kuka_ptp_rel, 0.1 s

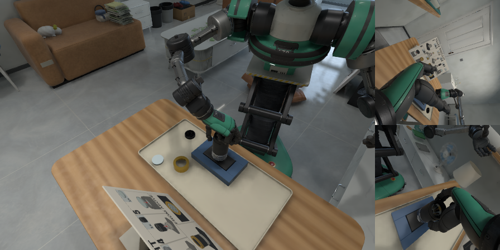R joints 84 35 -69 74 110 -84 -70, 545 -102 136, 0 1 -100, -28 96 1, 56, tips 15 10 125, 24 82 125, 6 82 125, -10 40 66, -21 39 60. L joints 15 32 24 118 97 -64 70, 495 239 334, 12 -98 17, -95 -6 32, 96, tips 15 12 123, 21 -106 124, 4 -106 125, -13 -107 122, -28 -104 102. Torso joints 204. Base. Camera 991 11 667, -62 -33 -71, -44 90 -3

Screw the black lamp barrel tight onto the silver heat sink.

R: PTP_REL {A1 0.10, A2 -0.35, A3 0.01, A4 -0.56, A5 0.03, A6 -0.70, A7 -0.82}
R: GRIP(49.3)
R: SET_thumb({thumb_x 0.1, thumb_y 2.1, thumb_z 0.0})
R: SET_index({index_x 0.5, index_y 1.0, index_z 0.0})
R: SET_middle({middle_x 0.0, middle_y -2.0, middle_z 0.0})
L: PTP_REL {A1 0.01, A2 0.01, A3 -0.06, A4 0.10, A5 -0.08, A6 0.05, A7 0.09}
